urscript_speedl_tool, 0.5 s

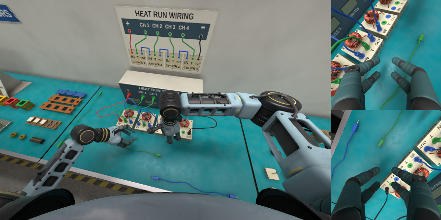R 20 482 218, 2 100 -1, -45 1 89, 23, tips 19 -20 131, 19 20 131, -19 20 131, -19 -20 131. L -183 555 244, 56 77 30, 29 16 -94, 24, tips 18 20 131, 19 -20 131, -19 -20 131, -19 20 131. Base. Head 0 53. Camera 628, 0 80 60, 100 0 0

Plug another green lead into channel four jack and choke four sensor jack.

speedl(in_tool([0.116, -0.007, 0.078, -0.02, 0.02, 0.75]), a=5) # right
rq_move(201) # right
set_thumb([0.000, 0.000, 0.000]) # right
set_index([0.000, 0.000, 0.000]) # right
set_middle([0.000, 0.000, 0.000]) # right
set_ring([0.000, 0.000, 0.000]) # right
speedl(in_tool([-0.215, -0.083, -0.134, -0.35, -0.69, 0.56]), a=5) # left
rq_move(201) # left
set_thumb([0.000, 0.000, 0.000]) # left
set_index([0.000, 0.000, 0.000]) # left
set_middle([0.000, 0.000, 0.000]) # left
set_ring([0.000, 0.000, 0.000]) # left
set_base([0.000, 0.000, 0.000])
set_head([0.00, 0.00])
